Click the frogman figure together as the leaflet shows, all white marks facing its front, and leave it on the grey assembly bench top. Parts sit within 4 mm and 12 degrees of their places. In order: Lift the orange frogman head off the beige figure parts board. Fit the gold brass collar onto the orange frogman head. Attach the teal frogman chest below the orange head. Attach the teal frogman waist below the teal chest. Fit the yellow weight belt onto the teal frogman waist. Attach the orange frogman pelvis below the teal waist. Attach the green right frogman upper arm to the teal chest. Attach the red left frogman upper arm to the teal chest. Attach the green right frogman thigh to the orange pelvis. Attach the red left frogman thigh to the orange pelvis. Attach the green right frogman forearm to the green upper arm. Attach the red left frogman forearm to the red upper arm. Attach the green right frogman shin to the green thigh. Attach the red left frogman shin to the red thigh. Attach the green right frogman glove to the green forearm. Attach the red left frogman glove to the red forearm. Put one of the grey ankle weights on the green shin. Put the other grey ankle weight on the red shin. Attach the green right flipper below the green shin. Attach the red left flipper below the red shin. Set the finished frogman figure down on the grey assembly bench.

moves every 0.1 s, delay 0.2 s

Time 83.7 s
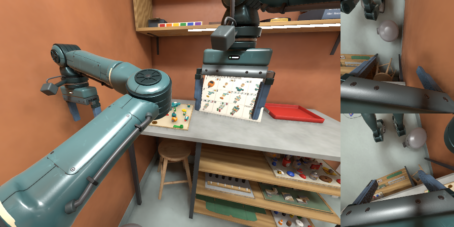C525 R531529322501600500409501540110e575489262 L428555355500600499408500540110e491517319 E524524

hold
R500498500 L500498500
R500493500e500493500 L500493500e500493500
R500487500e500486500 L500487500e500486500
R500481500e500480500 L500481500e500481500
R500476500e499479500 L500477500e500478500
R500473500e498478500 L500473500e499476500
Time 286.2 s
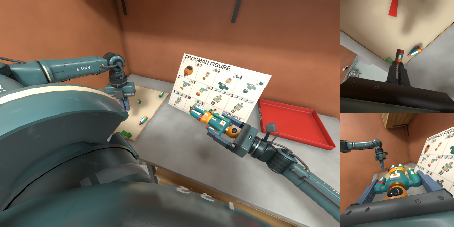C544 R543591337424493564565501576101e604575231 L449604367502599488600500509006e400539319 E547544

L546489482503544493500
L546489482503545493500
L546489483503545493500
L546490483504544494500
L546489482504544494500
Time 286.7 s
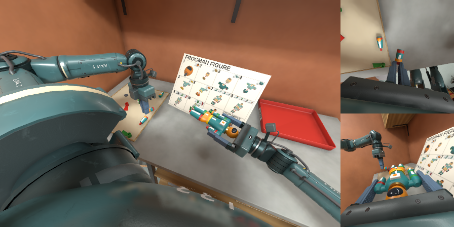C544 R543591337424493565565501576101e604575231 L477597357505599490567489426006e407539329 E547544

L546489482504545494500
L547489482504546494500
Re500500499 L546490482505544494500e537495524
L544492482505540495500
L539495484504533496500
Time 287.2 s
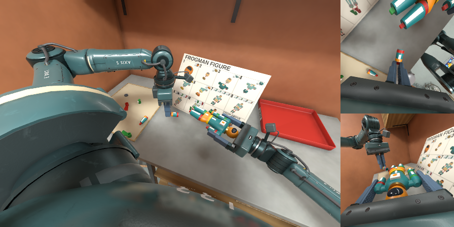C544 R543591337424493565565501576101e604575231 L502592348508599493489493401006e423538343 E547544

L532502486502522498500
L525507489501511499500
L516507492501504499500
L509504495
L503502498
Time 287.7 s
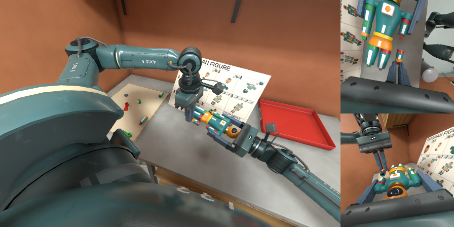C544 R543591337424493565565501576101e604575231 L521591340510599494441501419006e441537352 E547544

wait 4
L500500500
hold
hold
L502499500500501500500
L504498501500502500500
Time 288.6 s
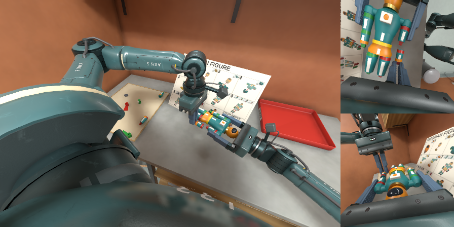C544 R543591337424493565565501576101e604575231 L523592338510599494441502420006e444537352 E547544

L505498501
L505499500
L504500499
hold
L502500498
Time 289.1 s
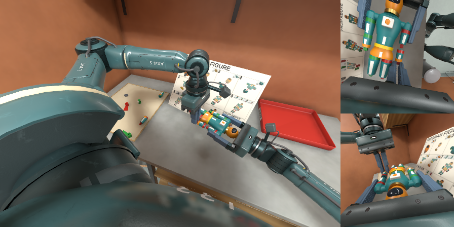C544 R543591337424493565565501576101e604575231 L526592339510599494439502421006e446537353 E547544

L503500497500501500500
L504500497
L504501498500501500500
hold
L500500499
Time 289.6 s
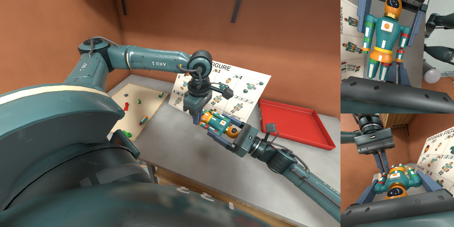C544 R543591337424493564565501576101e604575231 L527592338510599494439502421006e448537353 E547544

hold
hold
L500500500500500500510
L499500499500500500505
hold
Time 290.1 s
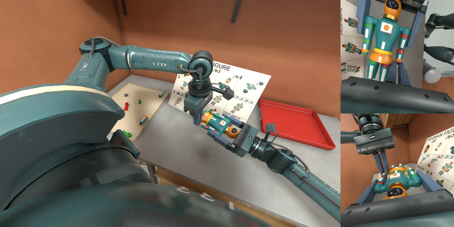C544 R543591337424493564565501576101e604575231 L527592337510599494438502421006e448537354 E547544

L499500499
hold
hold
hold
L500494499
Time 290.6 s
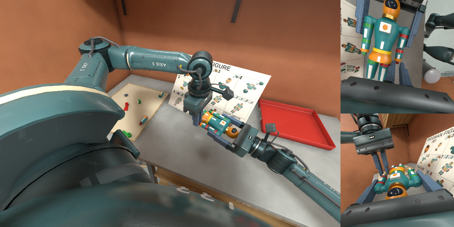C544 R543591337424493564565501576101e604575231 L527592337510599494438502421011e448537353 E547544

L499490499501501502500
L496491501506502508500
L493497502510503513500e523491504
L493501502508503510500e517492502
L494504501
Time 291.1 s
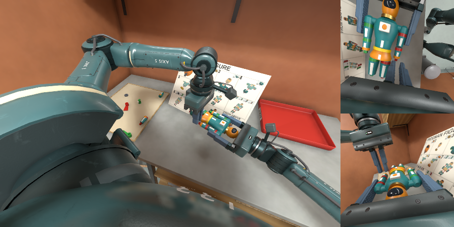C544 R543591337424493564565501576101e604575231 L526589337505600498437501422011e450536354 E547544

L496508500
L499510499500500500500
hold
L503502498
R498499502500501500500 L505499496
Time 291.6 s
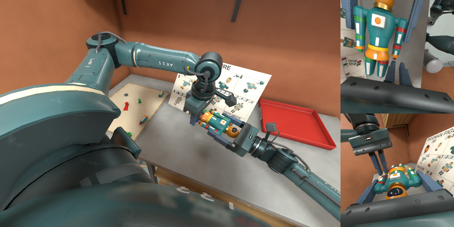C544 R543590337424493564565501576101e604575231 L524592337496600505435501424011e454534355 E547544

R496499504500502500500 L507498494499501499500
R493498507500503500500 L508499493498501498500
R489498509501504501500 L509500492498502497500
R488497511501505501500 L509500491497502497500
R486496511500506501500 L510500489
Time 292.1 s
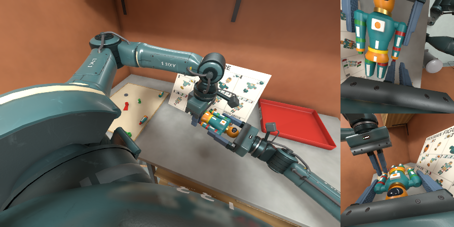C544 R543591338424494565565501576101e604575231 L525591337496600505435501424012e456534355 E547544

hold
L510499489
R489496508501504501500 L508499491497503496500
R492496505501502501500 L505499493498502497500
R495497502501501500500e498498502 L502499496
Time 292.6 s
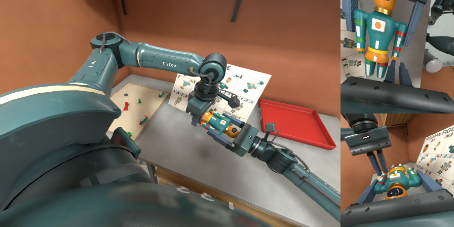C544 R543591338425494565566501576101e604575231 L525591337495600505436501423012e457535355 E547544

R498498500501500500500 L499499499499501499500
R499499500 L497500502
R500499499500499501500 L495500503
hold
hold
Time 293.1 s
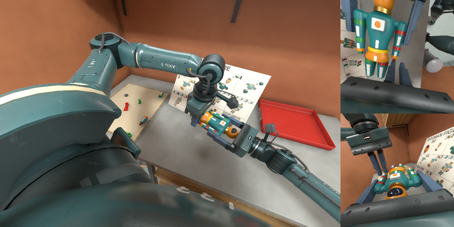C544 R542591338424493565565500576101e604575231 L524592337495600505435501424011e456535355 E547544

hold
L500497500
L499492501
L497485502500501500500
R500500500 L495480506501503500500
L490482519503508499500
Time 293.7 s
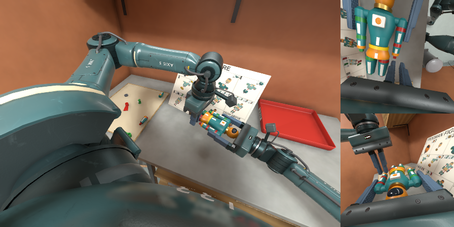C544 R543591337423493564564501577101e604575231 L524590337496600505435501424011e454534355 E547544

L486488534505514498500
L482495547506520499500
L479501555508523499500
R500499500501500499500 L478508557508523499500
L478514556508522500500
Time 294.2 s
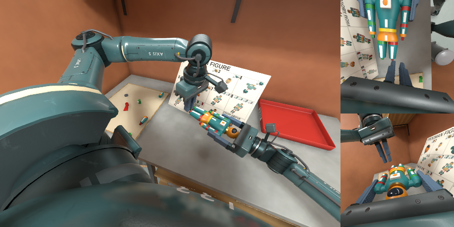C544 R543591337423493564564501577101e604575231 L518583350499599512422507438011e444534352 E547544

L478519556509521501500
L479521556509520501500
L479522555509519502500
L479522555509518502500
L479522555509518502500
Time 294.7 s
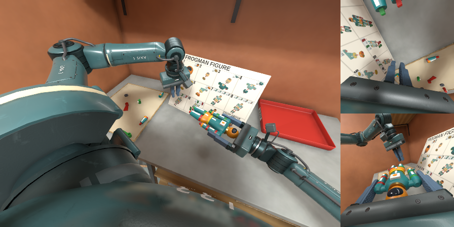C544 R543591337423494564564500577101e604574231 L506590381506596526404513475011e430538347 E547544

L479522556509519503500
L478522556509518503500e502502502
L479522555510518504500e506502504
R500500500 L481522551510517504500e510503506
L484522546509515503500
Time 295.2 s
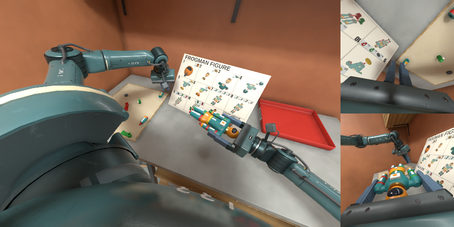C544 R543591337423494564564500577101e604574231 L494602410511592537401509509011e428540346 E547544

L489523533506510502500
L495524518504506501500
L499519507
L500512502
L501505500500500500500
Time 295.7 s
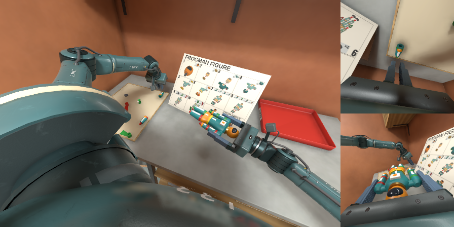C544 R543591337423494564564500577101e604574231 L486614430516587546405500532011e434543348 E547544

hold
hold
L500500500
hold
hold
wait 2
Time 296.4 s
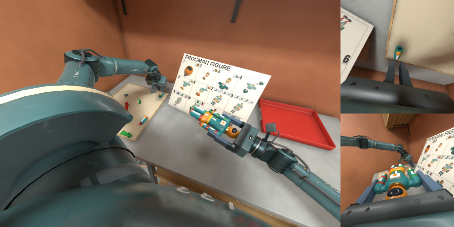C544 R543591337423494564564500577101e604574231 L486617431516587546405500532011e435544349 E547544

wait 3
L501503499500500500526
L501506498
R500499500 L501511498
L501515498
L501517499
L499516500
L500511500
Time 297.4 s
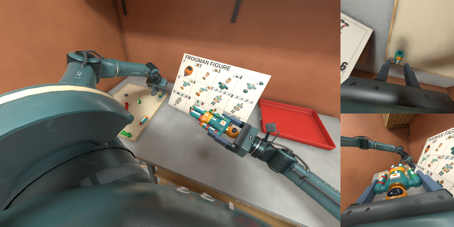C544 R543591337423494564564500577101e604574231 L486621430516587546405500533036e436545349 E547544

L500507500
L500503500
hold
hold
hold
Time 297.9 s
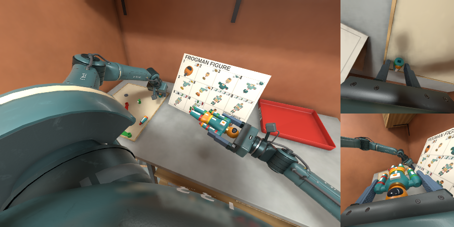C544 R543591337423494564564500577101e604574231 L486627430516587546405500532037e438547350 E547544

L499500500500500500462
hold
hold
hold
hold
hold
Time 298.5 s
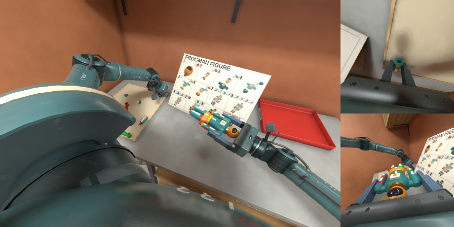C544 R543591337423494564564500577101e604574231 L486627430516587546405500532022e438547350 E547544

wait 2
L500495500
L499490499
L493483494500498500500
L486480486500497500500
R499499499 L473483475499495500500
L462490467499493500500
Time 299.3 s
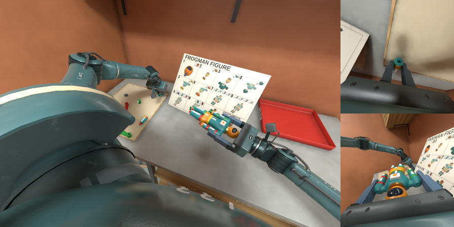C544 R543591337423494564564500577101e604574231 L485623429516587546405500532021e435545349 E547544

L456494462499492500500
L454496460499492500500
L454496459498492500500
L454496459498491500500e463492462
L455497460499490501500e468493460
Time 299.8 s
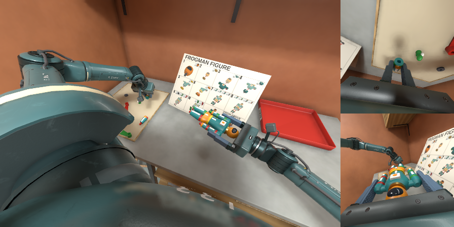C544 R543591337423494564564500577101e604574231 L468617414510587547402500521021e414540335 E547544

L454499460499488501500e472492459
L453503459499484500500e476493459
L454506460500480500500e481494462
L455509461501477501500e484496464
L458510464501478501500e488499468
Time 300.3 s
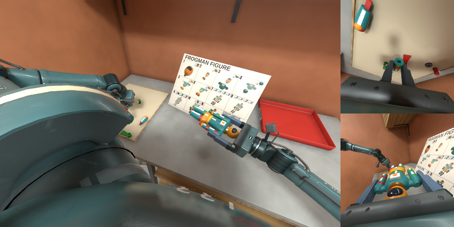C544 R542591337423494564564500577101e604574231 L441616390499588547400500498021e397535313 E547544

L469514473501483500500
L481517483501489500500
L491517492
L496514498
L499509500
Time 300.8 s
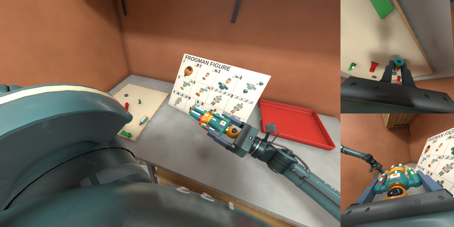C544 R543591337423494564564500577101e604574231 L423622374484587546406500467021e392535300 E547544

L500505500500500500500
hold
hold
L500501500500500500513
hold
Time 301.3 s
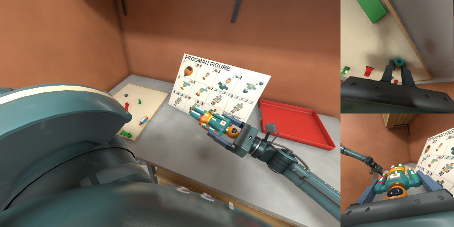C544 R542591337423494564564500577101e604574231 L422627373483587546407500464021e392536301 E547544

hold
hold
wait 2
L500499500
L500496500
L500493500
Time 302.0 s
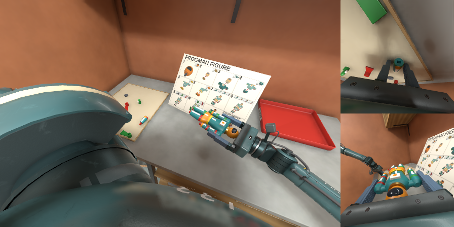C544 R542591337423494564564500577101e604574231 L422627373483587546407500464034e392536301 E547544

L500486500499500500500
L500481501497500499500e498493493
L498483504490499496500e501492501
L497489507483499494500e504492512
L497496510478500492500e508498523
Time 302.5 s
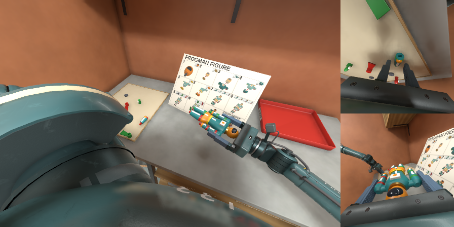C544 R543591337423494564564500577101e604575231 L422622373483588544407500464034e392534299 E547544

L496498511475500490500e511505530
L497499511474500489500
L499498510476501490500
L500499507482501493500
L500499504489500496500
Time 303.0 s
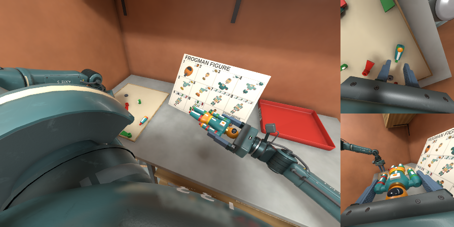C544 R543591337423494564564500577101e604575231 L419619378497600506407500463034e396534311 E547544

hold
hold
L499500500500500500500
L499500500
hold
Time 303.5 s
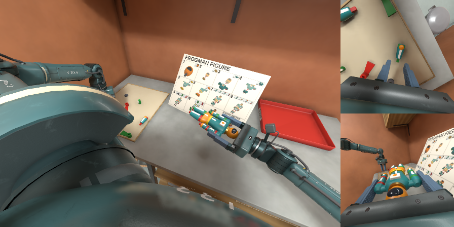C544 R542591337423494564564500577101e604575231 L419619380504599488407500464034e401536320 E547544

hold
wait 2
L500503500500500500491
L499506500
L499511500
L499516499
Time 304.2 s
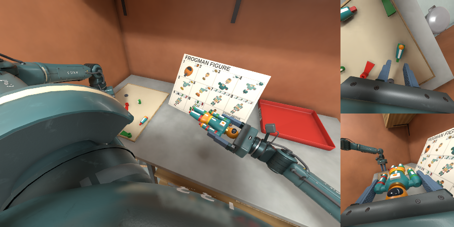C544 R542591337423494564564500577101e604575231 L419619380505599488407500464033e401536320 E547544

L499517499500499500500
L499516500
L500512500
L500507500
L500503500
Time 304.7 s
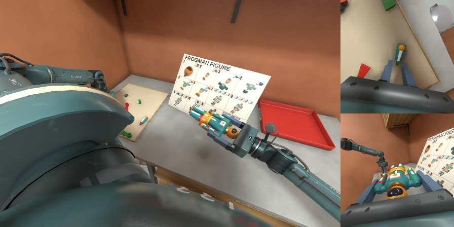C544 R542591337423494564564500577101e604575231 L419627380505599487407500463025e403537322 E547544

hold
hold
L500500500500500500474
hold
hold
